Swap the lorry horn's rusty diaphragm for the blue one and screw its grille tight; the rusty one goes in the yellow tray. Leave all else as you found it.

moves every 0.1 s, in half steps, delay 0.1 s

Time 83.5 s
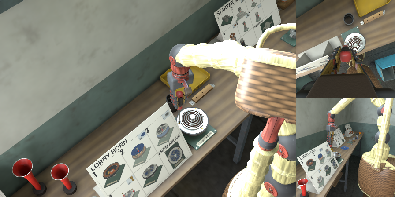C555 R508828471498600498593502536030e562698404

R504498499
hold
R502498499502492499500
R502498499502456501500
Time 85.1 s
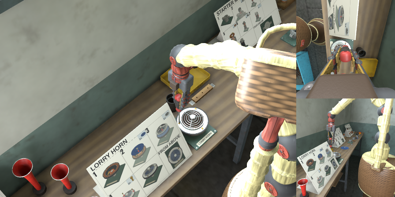C555 R508828471498600498415499552030e562699404

R504500499504392501500
R504500499504392501500
R504498499504402501500
R504494499502444501500
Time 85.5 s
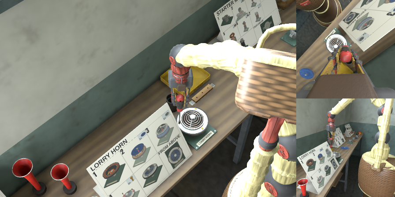C555 R508828471498600498403498475030e562699404

R504488499502494501500
R504486499502548499500
R502488499499586498500
R501496498498602499500
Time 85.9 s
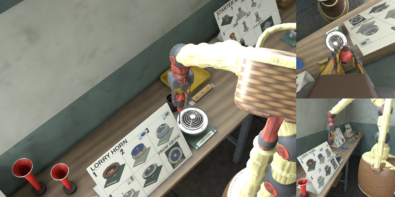C555 R508826471498600499401498484030e563698403

R501498498498604499500
R504498499498606499500
R504496499498606499500
R504496499498606499500
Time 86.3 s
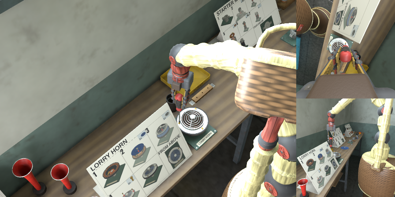C555 R508827471498600498419500558030e563698403

R501496498498606499500
R501496498498604499500
R502496499498604499500
R504496499498606499500
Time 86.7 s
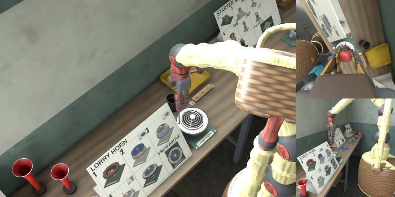C555 R508827471498600498484502599030e562698403

R504496499498606499500
R504496499498606499500
R504496499498606499500
R502496499499606498500
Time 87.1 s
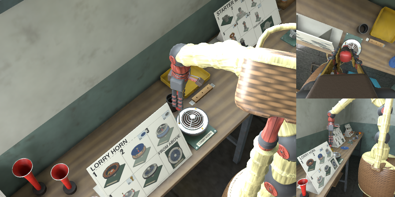C555 R508827471498600498559503581030e562698404

R501496498499598498500
R503496497498562501500
hold
hold
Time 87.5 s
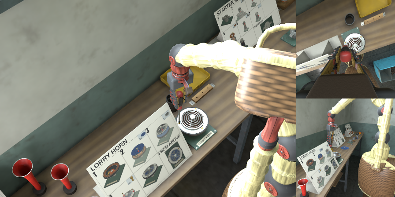C555 R508827471498600498593503536030e563698403

R502496499500500500500
hold
hold
R504502499
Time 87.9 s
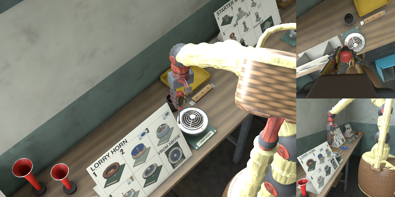C555 R508827471498600498593503536030e562698404

R504506501
hold
hold
R501498498502500499500
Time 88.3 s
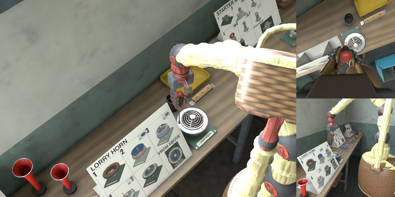C555 R508828472498600498593503536030e562699404

hold
R504498499
R504498501501494502500
R504498499502456501500
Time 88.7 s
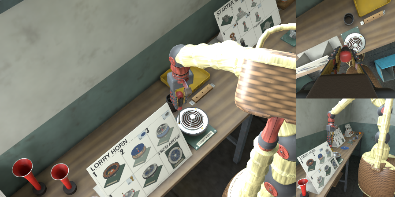C555 R508828471498600498593502536030e562699404

R502498499502416501500
R502498499504396501500
R502498499502394501500
R504498499504392501500
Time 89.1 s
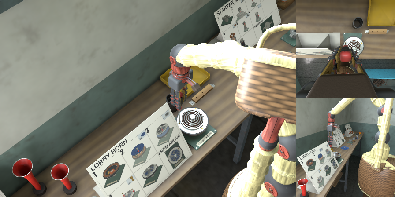C555 R508828472498600498563503578030e562699404

R503498497504392501500
R503498497504392501500
R504498499502392501500
R504498499502394501500
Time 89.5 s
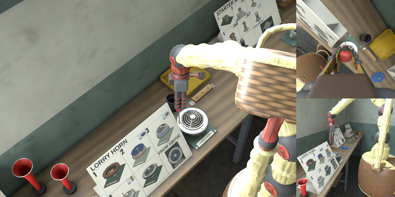C555 R508828471498600498478501598030e562699404

R504498499504394501500
R504498499504392501500
R502500499504392501500
R502500499504392501500
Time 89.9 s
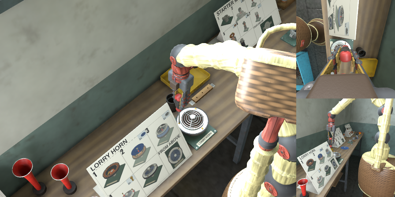C555 R508828471497600498415499552030e562699404

R504500499504392501500
R504500499504392501500
R504498499504402501500
R504494499504444501500
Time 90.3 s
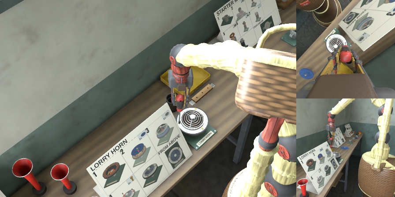C555 R508828471498600497403497475030e562699404

R504488499502494499500
R502486499502548499500
R502490499499586498500
R503496497498602499500
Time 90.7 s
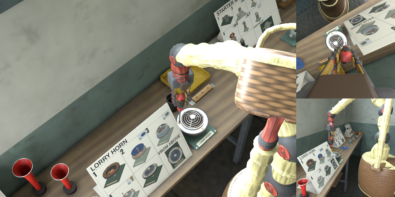C555 R508826471498600499401498484030e563698403

R502496499498604499500
R502496499498606499500
R501496498498606499500
R503496497498606499500
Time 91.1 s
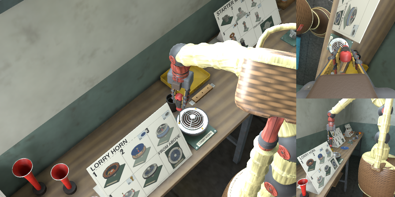C555 R508826471498600498413499550030e563699403

R504496499499606498500
R504496499498604499500
R501498498498604499500
R502498499498606499500
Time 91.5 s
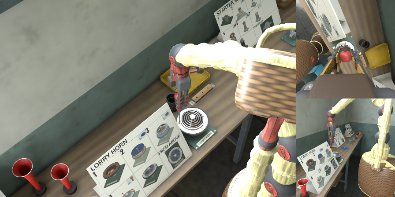C555 R508826471498600498484502599030e563699403

R504496499498606499500
R504496499498606501500
R503496497499606498500
R503496497498606499500
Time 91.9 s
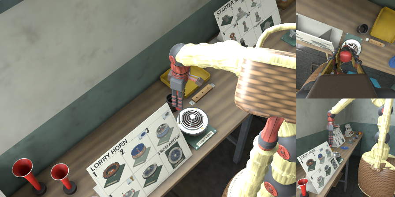C555 R508826471498600498559503581030e563698403

R502496499498598499500
R502496499498562501500
R504496499500522500500
hold
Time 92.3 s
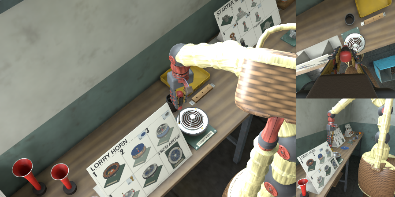C555 R508826471498600498593503536030e563698403

R503496497
hold
hold
R502502499
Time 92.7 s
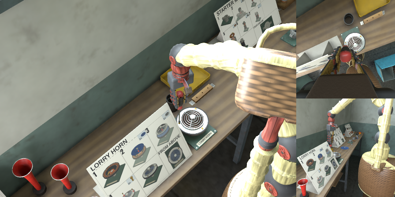C555 R508826471498600498593502536030e563698403

R500506500
R502504499
hold
hold
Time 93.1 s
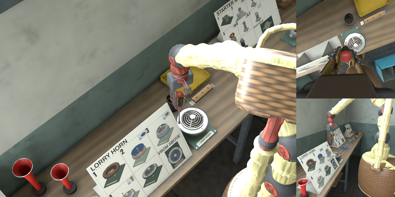C555 R508828471498600498593502536030e562699404

R502498499501458502500
R502498499502412501500
R502498499502394501500
R504498499502394501500
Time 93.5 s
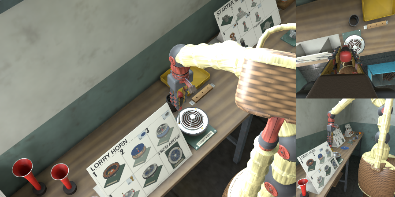C555 R508828471498600498570503571030e562699404

R504498499502392501500
R504498499502392501500
R504498499502392501500
R504498499504392501500
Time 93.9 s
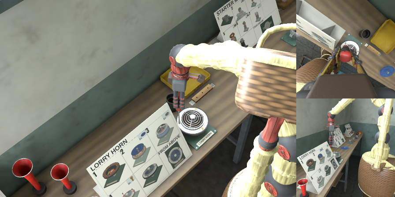C555 R508827471498600498498502600030e562699404

R504498499504392501500
R504498499504394501500
R504500499504394501500
R504500499504392501500
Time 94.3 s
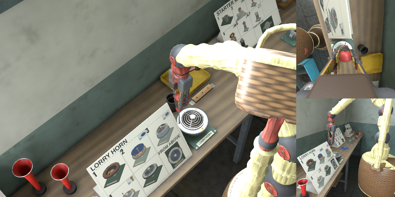C555 R508827471498600498427500568030e562699404

R502500499504392501500
R502500499504392501500
R504500499504392501500
R504498499505402503500
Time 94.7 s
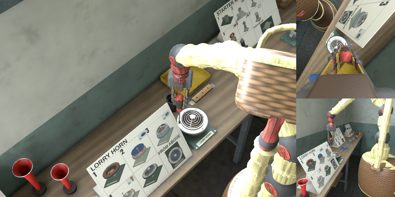C555 R508827471498600497400498495030e562699404

R504494499504444501500
R504488499502494499500
R502488499500548500500
R502490499500586500500
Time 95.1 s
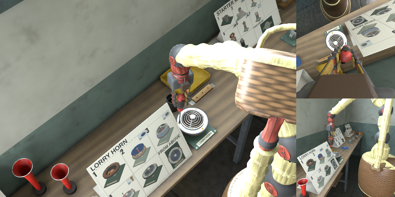C555 R508827471499600498405498468030e563699403

R503494497499602498500
R503496497498604499500
R502496499498606499500
R502496499498606499500
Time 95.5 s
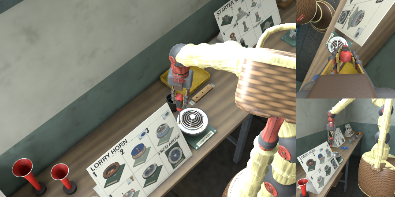C555 R508826471498600498409499541030e563699403

R502496499498604499500
R504498499498604499500
R504496499498606499500
R502496499499606498500
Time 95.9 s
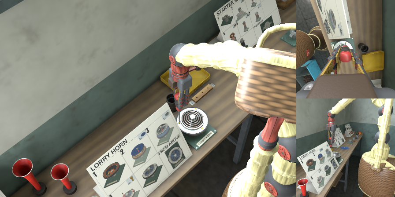C555 R508826471498600498465501594030e563699403

R501496498499606498500
R503496497498606499500
R504496499498606501500
R502496499498606501500
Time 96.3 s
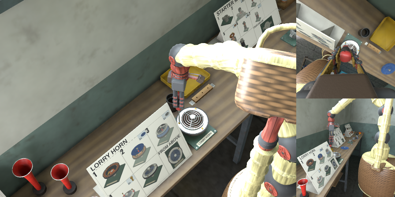C555 R508826471498600498542502591030e563699403

R504496499498606499500
R504496499498598499500
R502496499498562501500
R501496498500522500500
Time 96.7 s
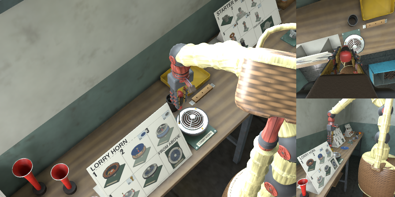C555 R508826471498600498592502540030e563699403

hold
hold
R504502499
R502506499
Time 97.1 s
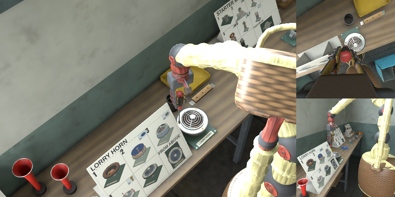C555 R508826471498600498593502536030e563699403

R502504499
hold
R504498499
hold
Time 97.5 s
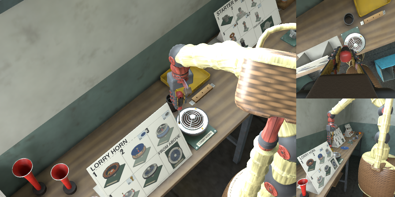C555 R508827471499600498593502536030e562699404

R504498499501494502500
R502498499502456501500
R502498499502416501500
R502498499502396501500
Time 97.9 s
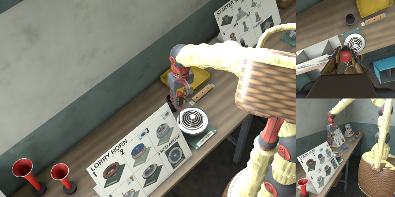C555 R508827471498600498583503556030e562699404

R504498499502394501500
R503498497502394501500
R503498497502392501500
R504498499502392501500
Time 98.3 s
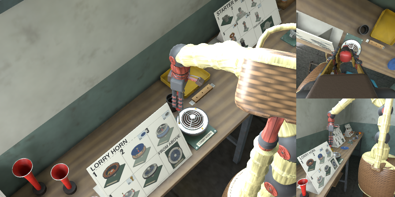C555 R508827471498600498518502598030e562699404

R504498499502392501500
R504498499504392501500
R504498499504392501500
R504500499504392501500
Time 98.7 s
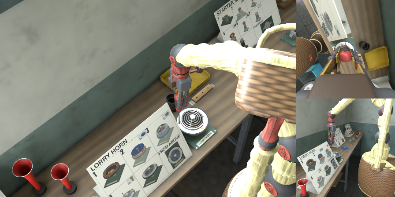C555 R508827471498600498442500581030e562699404

R504500499504394501500
R504500499504394501500
R504500499504392501500
R502500499504392501500
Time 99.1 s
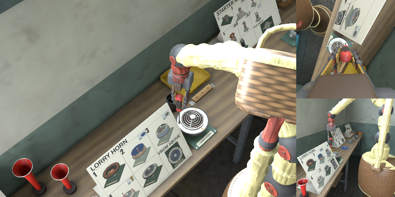C555 R508827471498600498401498515030e562699404

R504498499504400501500
R504494499504442501500
R504488499502494501500
R502486499500548500500
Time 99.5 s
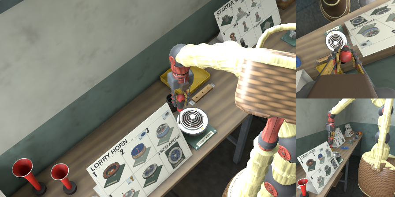C555 R508827471498600498408497461030e563699403

R502488499499586498500
R504496499499602498500
R502498499498606499500
R502496499498606499500
